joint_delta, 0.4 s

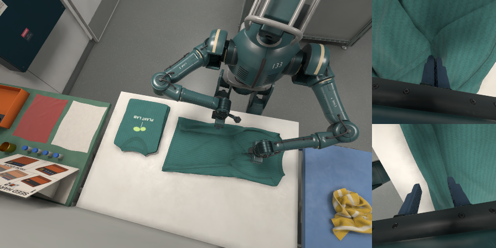R joints 94 40 -105 131 -96 78 0, 313 -117 931, 0 0 -100, 100 3 0, 50. L joints 81 31 -103 100 81 -74 -18, 430 107 851, -2 0 -100, 100 3 -2, 2. Torso joints 414. Base. Camera 699 -145 1886, -33 -15 -93, -26 96 -6

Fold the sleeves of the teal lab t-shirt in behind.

R507498491500501493501500 L571512535471581467439498 T501 B500500500
